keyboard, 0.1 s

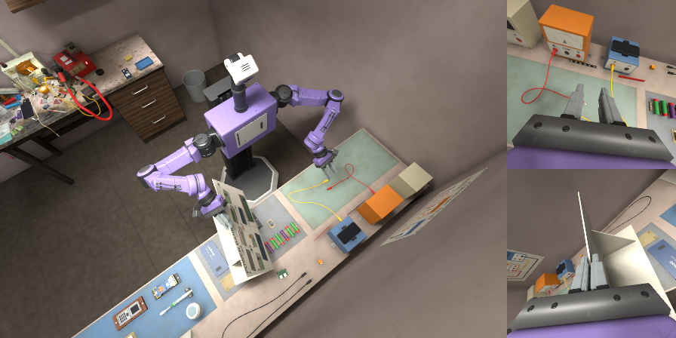R -148 974 221, 55 58 -60, -82 50 -27, 7. L 343 1163 516, 49 67 -56, -75 0 -66, 30. Base. Camera 1363, -5 90 43, 100 5 0

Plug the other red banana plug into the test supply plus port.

R> x7
